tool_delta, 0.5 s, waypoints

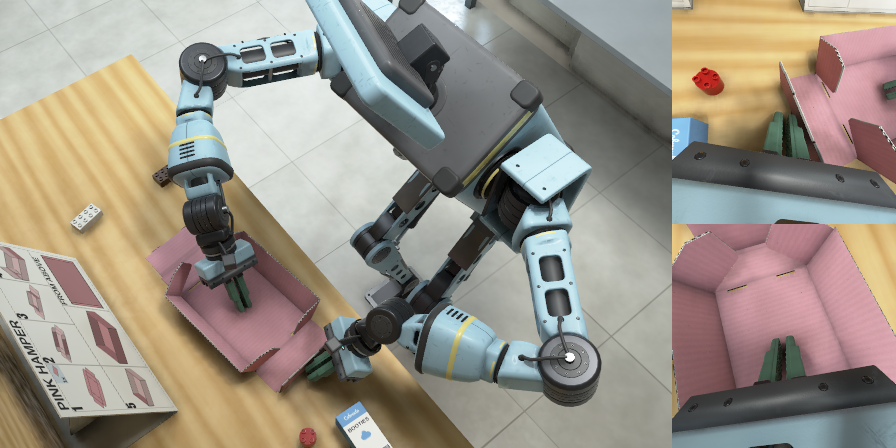R -188 1327 640, 29 80 -53, -78 -12 -61, 7. L -40 1318 491, -66 72 -19, -27 0 96, 7. Base. Camera 2146, 0 85 53, 100 0 0

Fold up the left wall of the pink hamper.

R493498514501498501501 L521514472470502531502 B499501500
